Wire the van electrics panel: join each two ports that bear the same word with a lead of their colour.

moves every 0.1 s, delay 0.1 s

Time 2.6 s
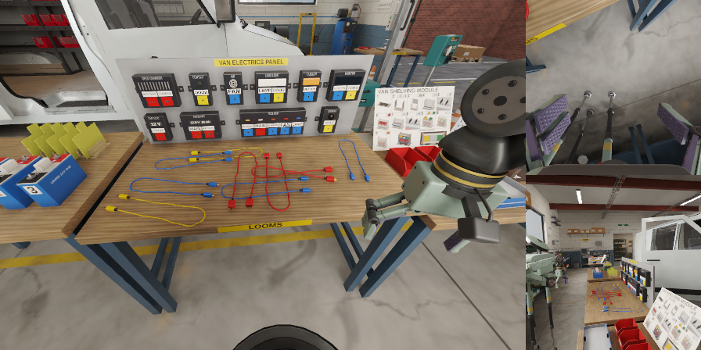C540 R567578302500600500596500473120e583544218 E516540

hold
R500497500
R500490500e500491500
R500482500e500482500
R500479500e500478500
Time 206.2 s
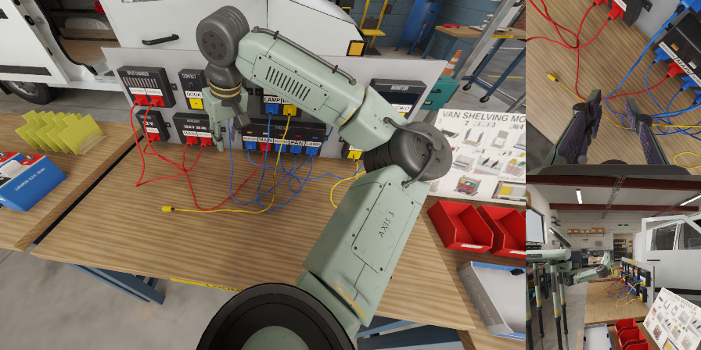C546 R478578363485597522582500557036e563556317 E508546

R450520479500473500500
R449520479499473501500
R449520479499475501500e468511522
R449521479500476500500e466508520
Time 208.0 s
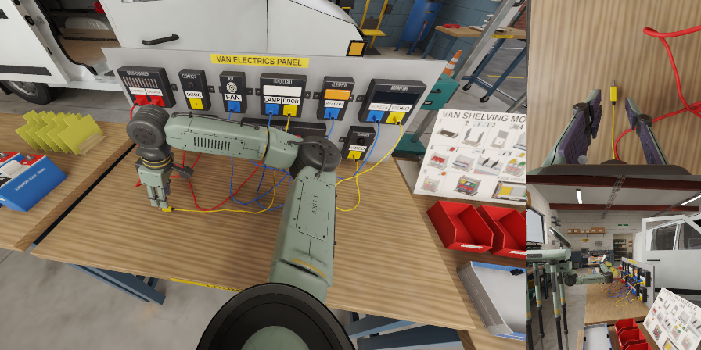C546 R429615342474597501506500600036e532577337 E508546

R501521500
R501521500
R500518501
R500514500
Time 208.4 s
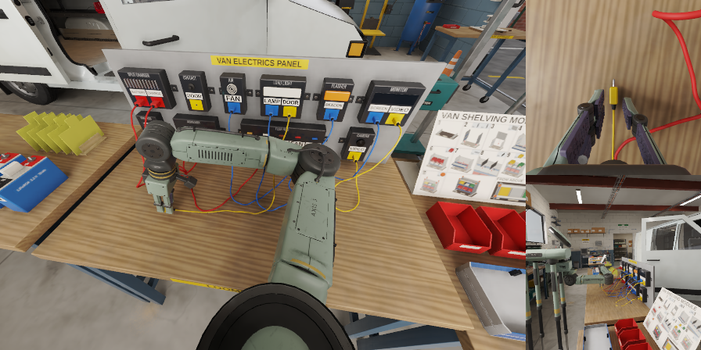C546 R429625342474597501505500600027e533582337 E508546

R500509500
R500505500
R500503500
hold
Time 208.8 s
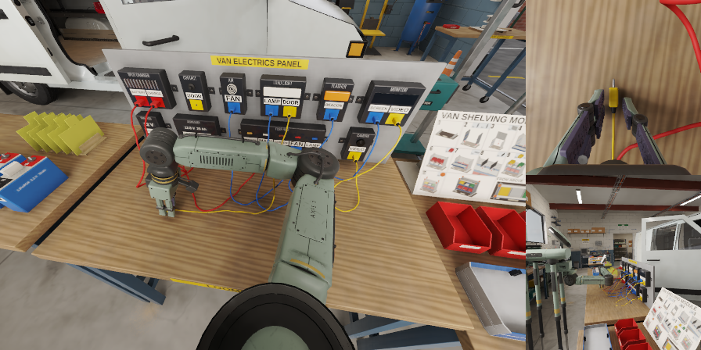C546 R429629342474597501505500600027e534585337 E508546

hold
R500500500500501500473
hold
hold
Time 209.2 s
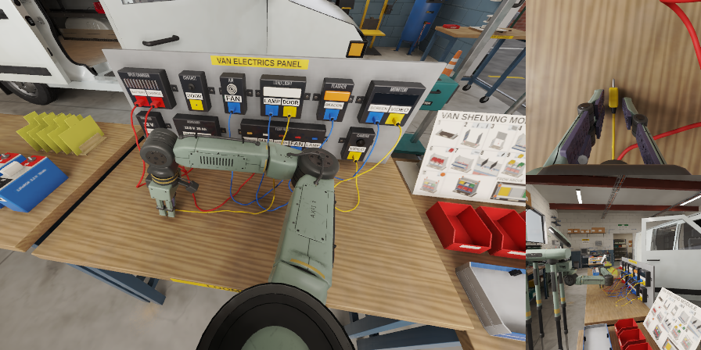C546 R429629342474597501506500600027e534585337 E508546

hold
hold
hold
hold
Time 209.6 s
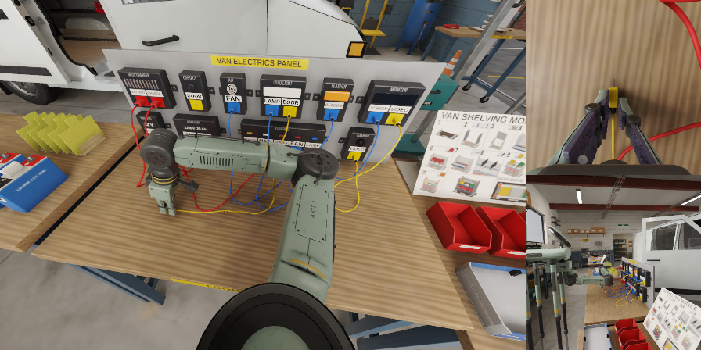C546 R429629342474597501506500600014e534585337 E508546

hold
hold
hold
R504488501500501500500
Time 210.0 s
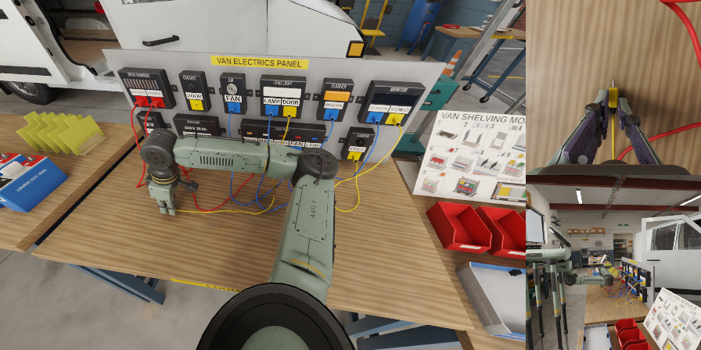C546 R429629342474597501506500600013e534585337 E508546

R508474502500504500500
R516463503500511500500
R524459505500519500500e517474493
R527457510500526500500e519469491
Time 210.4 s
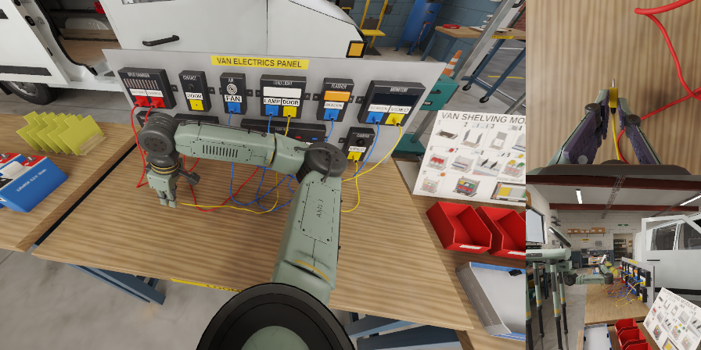C546 R434617343474596505518500598013e537580336 E508546

R525456515500531499500
R517459523500533499500
R510461530500535500500
R503464535500536500500e486466499
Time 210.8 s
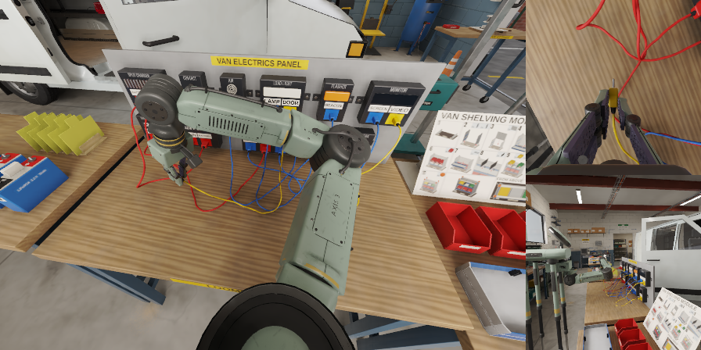C546 R443599351479597516561500579013e542567333 E508546

R499467539500537500500e479465500
R496469541500536500500e473468501
R494471541501534500500e469472501
R494471545501534500500e464475501
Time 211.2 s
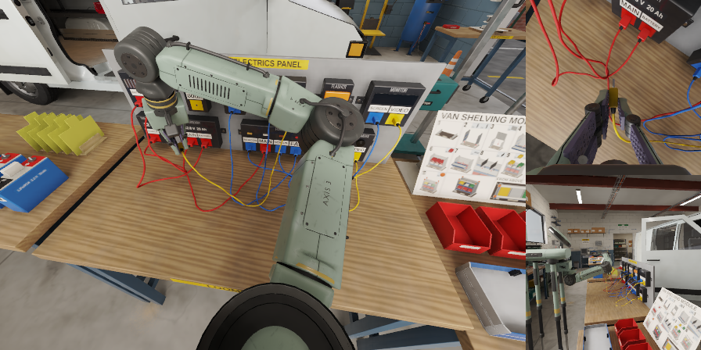C546 R443586366489597522591501542013e534553333 E508546

R495473547501531500500e461479501
R498483548501526500500e464487502
R501495545502520499500e470496503
R503502539502511499500e478502504
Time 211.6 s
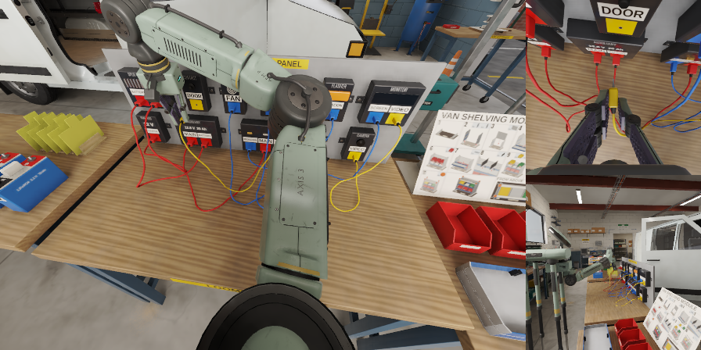C546 R441574388502597525600500493013e518544333 E508546

R503505528501503500500e488504503
R502504516
hold
hold
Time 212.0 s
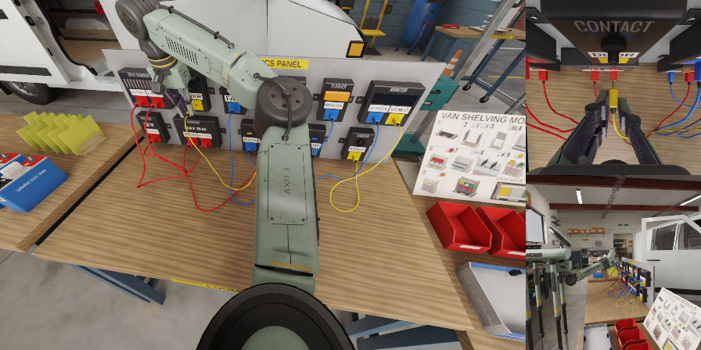C546 R442575398503597525599500486013e511545334 E508546

hold
R501501506
R502501512500501500500
R502500513
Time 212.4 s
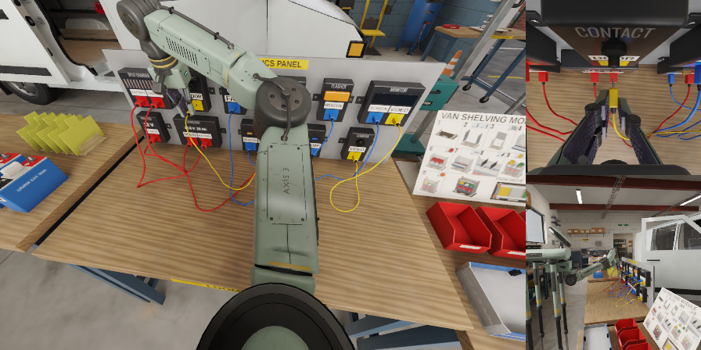C546 R442575399503597526599500486013e510545335 E508546

R501500511501501500500
R500500508
R501500507
R501500508
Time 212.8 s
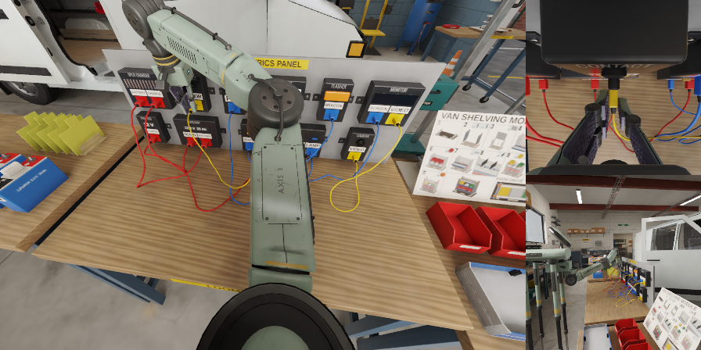C546 R443576404504597526599500485013e507546335 E508546

R501500508501500500500
R501500507
R501500509502500500500
R502500510
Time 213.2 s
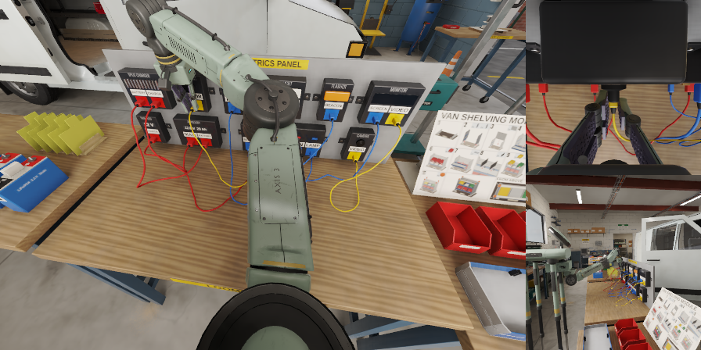C546 R443576407504597526599500485013e505546335 E508546

R502500511503500500500
R502500510
hold
R501500507
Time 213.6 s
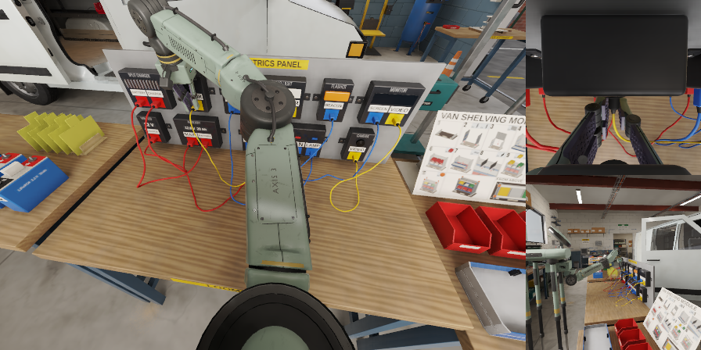C546 R443576409504597526599500485013e504547336 E508546

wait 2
R501500504502500500500
R500500501501500500500
hold
R500500501500500500523
hold
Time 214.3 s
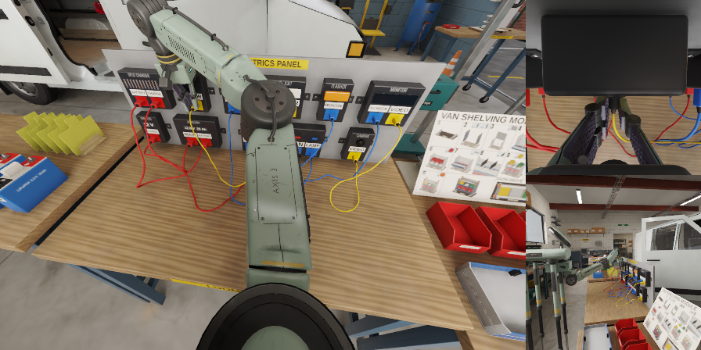C546 R443576408504596526599500485013e504547335 E508546

R500500500
hold
hold
hold
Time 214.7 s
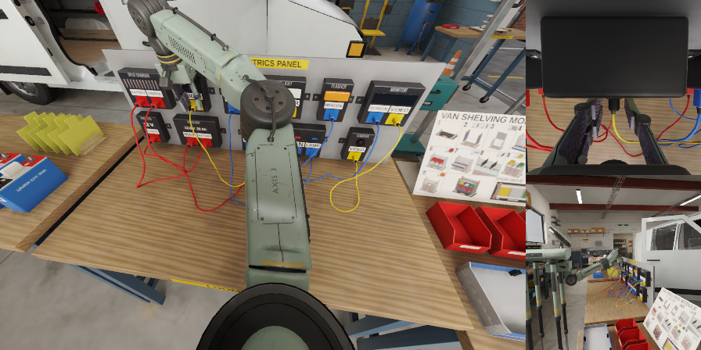C546 R443576408504597526599500485036e504547335 E508546

hold
hold
R499488494
R498476487501500501500e504485493
R498473472503499504500
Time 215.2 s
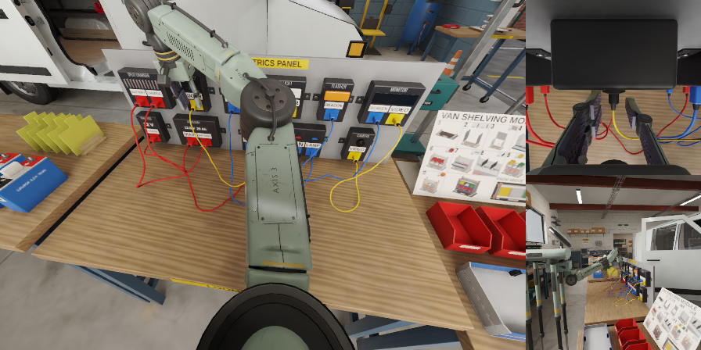C546 R443572407504596526599500485036e504546335 E508546

R501476458504498506500
R511483449503498506500
R520490444502498505500e556494487
R527496443500499504500e556497483
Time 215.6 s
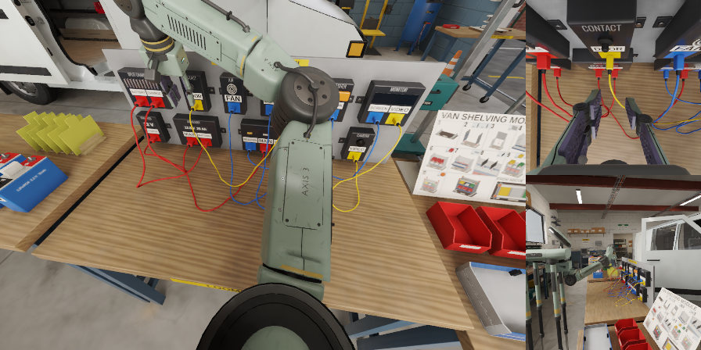C546 R444563391497595531599508487036e519540331 E508546

R530499444498499503500e549501483
R532500444497499502500e546504482
R532499445e541503481
R529500449496501496500e527497483
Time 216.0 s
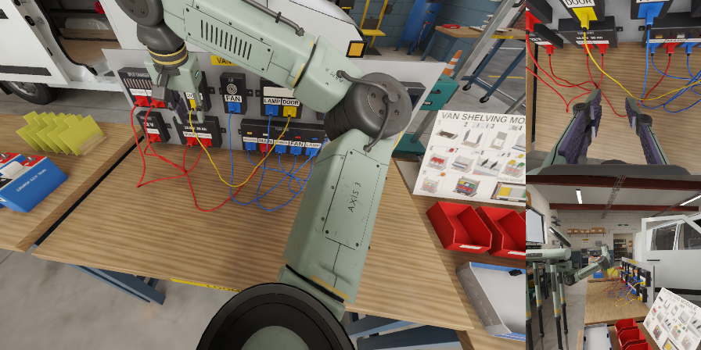C546 R457562366491594532599513489036e542540323 E508546

R526500453495503492500e515491485
R519500465495503492500e506489489
R514500476496502493500
R508500487
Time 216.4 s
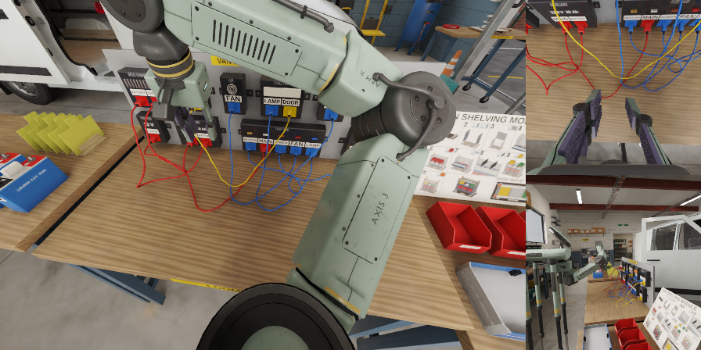C546 R469562346501596528599503486036e551537317 E508546

R502500495499500498500
R500500500499500499500
hold
hold
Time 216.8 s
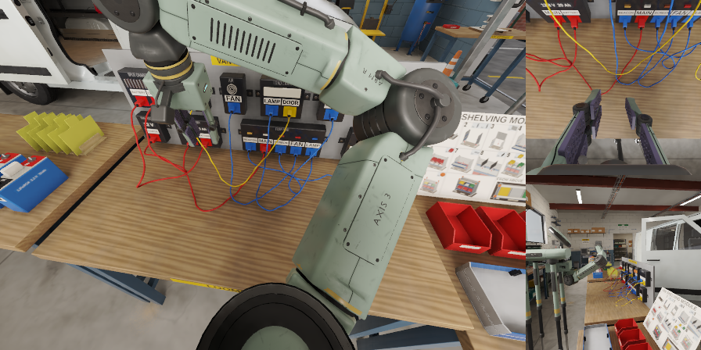C546 R470562343504596526599500485036e551536316 E508546

hold
hold
hold
hold
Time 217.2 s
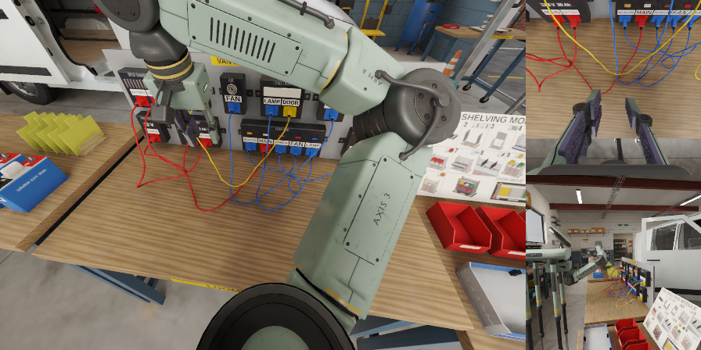C546 R470562343504596526599500485036e551536316 E508546

hold
hold
hold
hold
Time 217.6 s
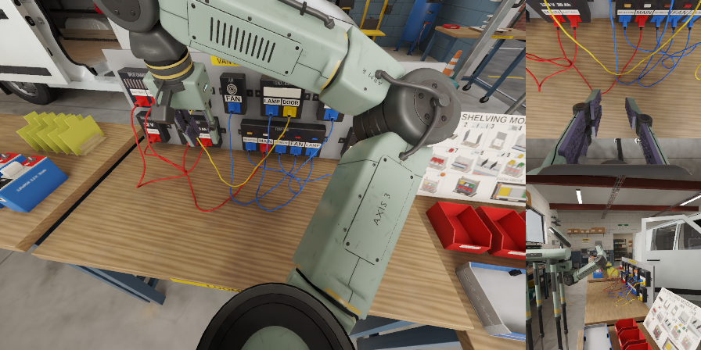C546 R470562343504596526599500485036e551536316 E508546

done
